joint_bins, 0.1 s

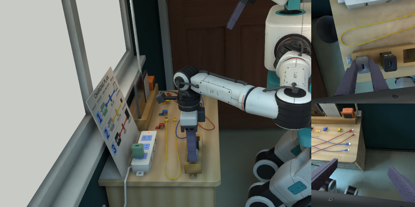R joints 118 81 -65 137 -65 95 -125, 327 -250 278, 46 23 -85, 19 -97 -16, 128. L joints 108 96 -104 118 90 -95 35, 322 456 56, 0 0 -100, 22 -97 0, 28. Torso joints 236. Camera 34 1361 709, 36 -82 -44, -93 -35 -10

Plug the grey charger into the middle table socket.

128 128 128 128 128 128 128 255 130 127 133 128 131 122 128 1 128
